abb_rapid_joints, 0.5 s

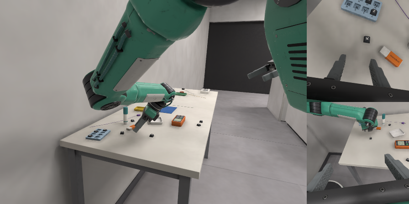R joints 40 24 -29 100 -89 81 -44, 581 -36 305, -5 87 -48, 100 4 -5, 110. L joints 46 36 -58 72 -154 101 121, 642 440 44, -4 60 -80, 100 7 0, 50. Torso joints 742. Base. Camera -178 297 373, 97 8 -24, 9 -100 3
T_ROB_R: MoveAbsJ [39.7,23.6,-29.4,99.7,-89.1,80.7,-43.7], vmax, fine, tool0;
T_ROB_R: g_MoveTo 110.0;
T_ROB_L: MoveAbsJ [46.2,36.2,-58.4,71.6,-154.2,101.1,121.3], vmax, fine, tool0;
T_ROB_L: g_MoveTo 50.0;
Set_torso [742.3];
Set_base [0.0,0.0,0.0];

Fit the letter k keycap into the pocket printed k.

T_ROB_R: MoveAbsJ [39.7,23.6,-29.4,99.8,-89.1,80.7,-43.6], vmax, fine, tool0;
T_ROB_L: MoveAbsJ [51.9,40.4,-65.0,69.9,-145.7,98.0,122.4], vmax, fine, tool0;
Set_base [-0.1,0.1,0.0];
